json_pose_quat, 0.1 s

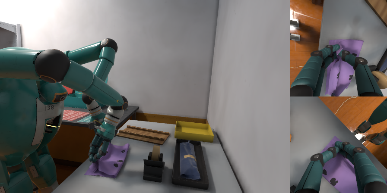R 407 -143 50, -31 -33 -89, -73 68 0, 0, tips 0 -3 145, 12 -1 144, -12 8 148. L 389 61 40, 37 10 -92, 92 14 38, 0, tips 0 5 145, 12 -5 147, -12 -3 148. Base. Camera 694 -788 420, -15 98 -17, 99 16 5
{"right": {"position": [0.407, -0.143, 0.050], "rotation": [0.213, 0.388, -0.892, 0.090], "gripper": 0.000, "thumb": [0.000, -0.003, 0.145], "index": [0.012, -0.001, 0.144], "middle": [-0.012, 0.008, 0.148]}, "left": {"position": [0.389, 0.061, 0.040], "rotation": [0.110, 0.638, 0.745, 0.160], "gripper": 0.000, "thumb": [0.000, 0.005, 0.145], "index": [0.012, -0.005, 0.147], "middle": [-0.012, -0.003, 0.148]}, "base": [0.000, 0.000, 0.000]}

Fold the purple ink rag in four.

{"right": {"position": [0.408, -0.143, 0.041], "rotation": [0.215, 0.387, -0.892, 0.093], "thumb": [0.000, 0.011, 0.137], "index": [0.012, -0.007, 0.141], "middle": [-0.012, -0.007, 0.141]}, "left": {"position": [0.389, 0.061, 0.035], "thumb": [0.000, -0.009, 0.138], "index": [0.012, 0.008, 0.141], "middle": [-0.012, 0.010, 0.141]}}
